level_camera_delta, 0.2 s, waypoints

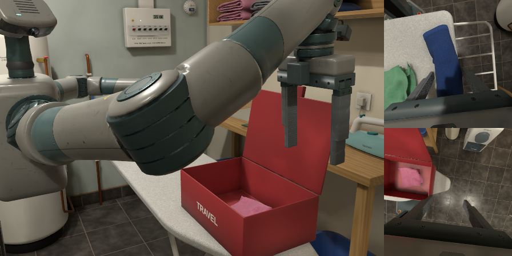R 215 196 590, 8 100 4, 46 0 -89, 98. L -223 472 1562, -14 99 -8, -46 0 89, 90. Base. Camera 1369, 0 25 97, 100 2 0

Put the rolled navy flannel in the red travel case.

R500500500 L500500500500500500497 B500500500
